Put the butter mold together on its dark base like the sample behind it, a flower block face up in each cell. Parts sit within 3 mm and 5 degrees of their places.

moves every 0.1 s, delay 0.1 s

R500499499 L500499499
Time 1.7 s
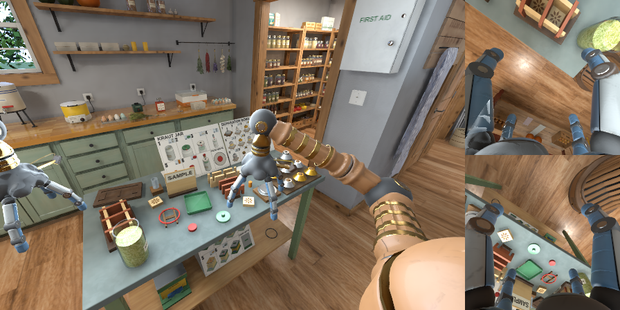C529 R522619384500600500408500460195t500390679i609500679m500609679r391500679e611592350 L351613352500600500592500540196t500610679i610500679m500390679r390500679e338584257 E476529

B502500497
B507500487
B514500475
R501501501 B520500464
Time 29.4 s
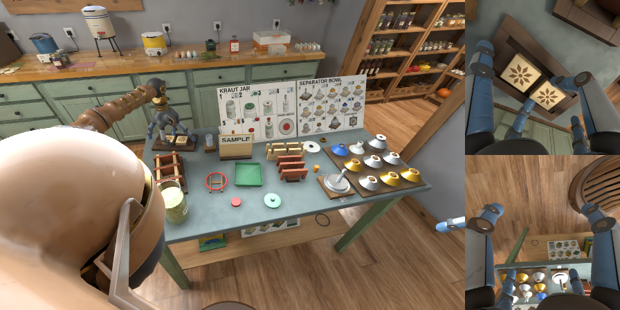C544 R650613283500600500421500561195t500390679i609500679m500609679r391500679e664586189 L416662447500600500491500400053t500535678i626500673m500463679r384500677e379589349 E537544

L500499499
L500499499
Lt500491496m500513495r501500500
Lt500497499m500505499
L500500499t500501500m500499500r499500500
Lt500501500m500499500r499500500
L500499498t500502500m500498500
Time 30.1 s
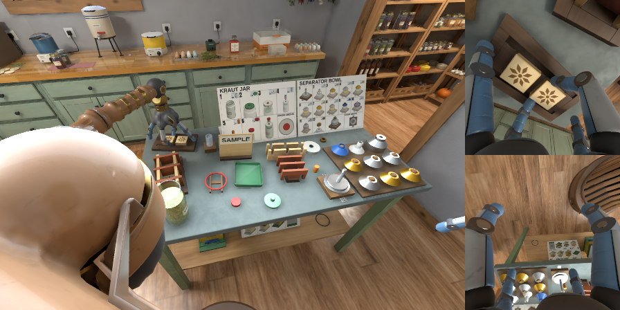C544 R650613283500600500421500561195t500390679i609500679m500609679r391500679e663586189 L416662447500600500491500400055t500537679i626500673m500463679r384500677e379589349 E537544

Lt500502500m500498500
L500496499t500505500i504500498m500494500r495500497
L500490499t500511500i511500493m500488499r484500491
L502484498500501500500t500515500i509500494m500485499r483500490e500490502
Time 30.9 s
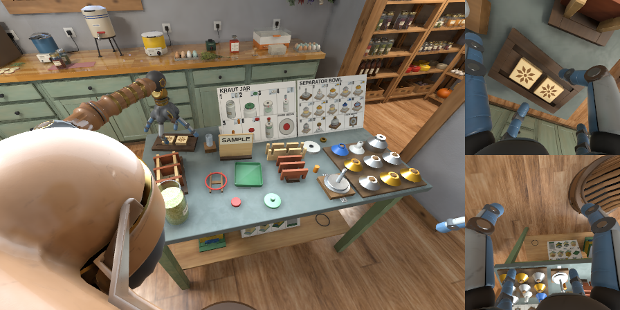C544 R650613282500600500421500561195t500390679i609500679m500609679r391500679e664586189 L420651445500600500481500402101t500561679i641500662m500440679r362500664e377583348 E537544

L528462484499517500500t500517500m500482500e502480505
L534465482499517499500t500517500m500482500r499500498e504484506
L540470481499514499500t500518500i501500499m500482500r495500496e507488508
L544475480499510500500t500518500m500482500r495500496e511489512
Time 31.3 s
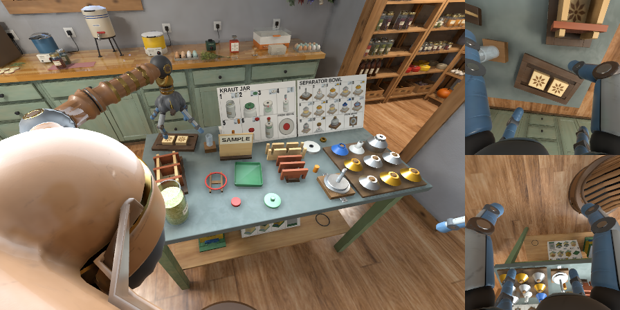C544 R650613283500600500421500561195t500390679i609500679m500609679r391500679e664586189 L432635438500600501456501410146t500583679i645500658m500418679r358500662e377575349 E537544

L546479479499508500500t500517500m500482500e513490514
L548481478499507499500t500512500m500486500r498500498e514492514
L548481478500507499500t500505500e516493515
L548481479500507500500t500502500e520492518
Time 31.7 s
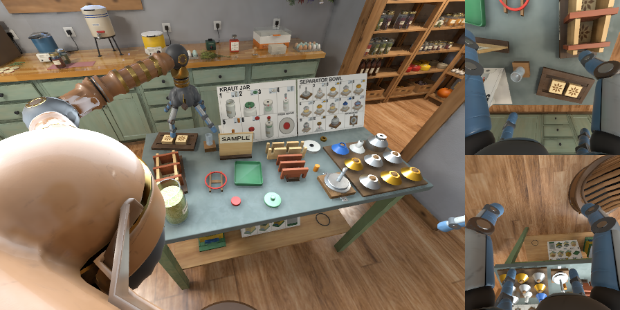C544 R650612283500600500421500561195t500390679i609500679m500609679r391500679e664585189 L452625429500600500444500417192t500606679i646500658m500394679r354500658e381569354 E537544

L548484479499507500500e522494520
L549486480499508499500e525494520
L550489483499508499500e528492521
L551493484500508500500
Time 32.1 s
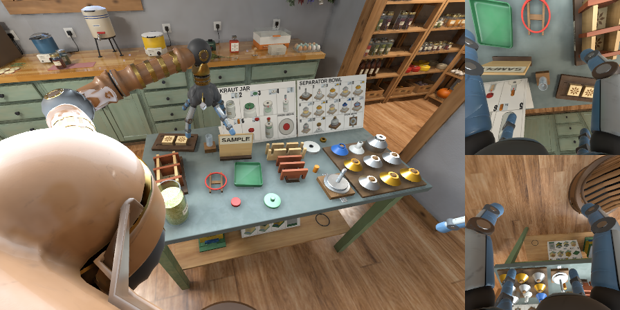C544 R650613283500600500421500561195t500390679i609500679m500609679r391500679e663586189 L474619421500600501435500424196t500608679i646500658m500392679r354500658e389567361 E537544

L552497486500508500500
L553501489500509499500
L553506492499509499500e539502521
L552510494500509499500e542500520
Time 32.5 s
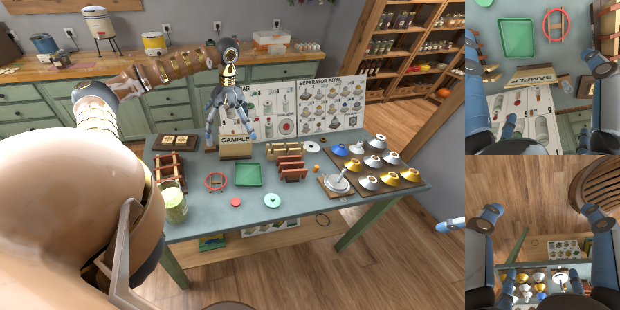C544 R650613283500600500421500561195t500390679i609500679m500609679r391500679e663586189 L497618415500600501425500433196t500608679i646500658m500392679r354500658e404565371 E537544

L551513496500509499500
L550516498500509499500
L549519500501508500500
L549520501501508500500e545508512
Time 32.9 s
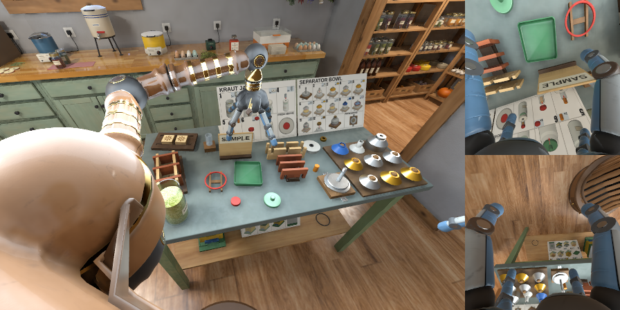C544 R650612282500600500421500561195t500390679i609500679m500609679r391500679e663585189 L520622413500600499417500445196t500608679i646500658m500392679r354500658e423566379 E537544

L549520502501509499500e547509510
L548521502501509499500e545510507
L545521504501511499500
L541519509501514499500
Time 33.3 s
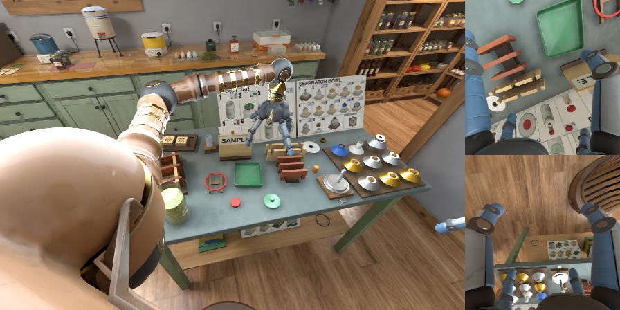C544 R650614282500600500421500561195t500390679i609500679m500609679r391500679e663587188 L543634414499600499410499456196t500608679i646500658m500392679r354500658e443572383 E537544

L533514512501516499500
L525511515501517499500
L519508515502516499500
L515507513502514499500
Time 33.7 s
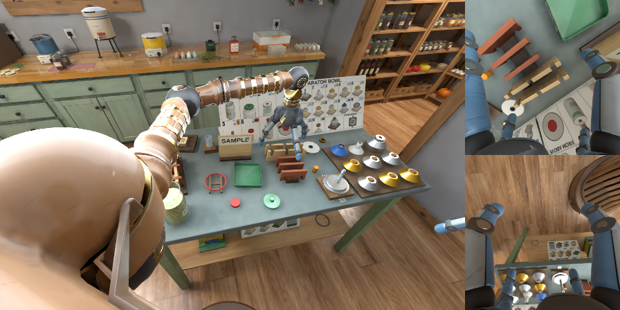C544 R650614282500600500421500561195t500390679i609500679m500609679r391500679e662587188 L558642419499600499402499479196t500608679i646500658m500392679r354500658e460575384 E537544

L509505508501509499500
L503504504501504499500
L500502502
hold
